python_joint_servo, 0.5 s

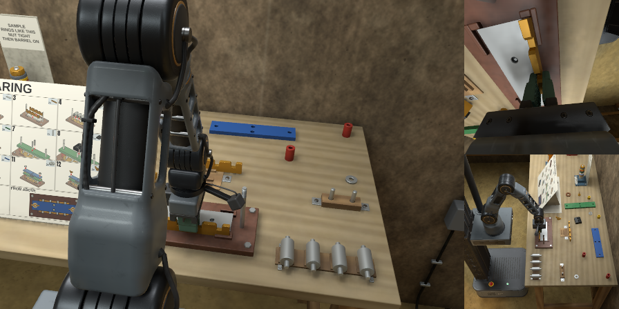R joints 1 23 131 0 26 -91, 394 -4 891, 0 0 -100, -100 1 0, 8. Torso joints 526. Base. Camera -189 -148 1522, 80 8 -60, 13 -99 3
arm.servo_j([0.014, 0.394, 2.292, 0.006, 0.455, -1.583])
arm.gripper.move(0.008)
torso.move(0.526)
base.move(0.000, 0.000, 0.000)

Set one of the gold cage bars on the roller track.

arm.gripper.move(0.023)
